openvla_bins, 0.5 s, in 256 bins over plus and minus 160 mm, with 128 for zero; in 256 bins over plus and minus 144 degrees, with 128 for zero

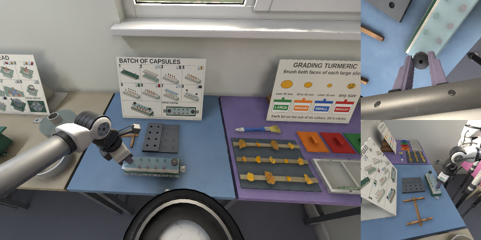R -198 142 564, 11 57 81, 68 56 -48, 25. Base. Camera 605, 0 -65 -76

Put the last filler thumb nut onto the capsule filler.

128 132 133 128 128 128 88 128 128 128
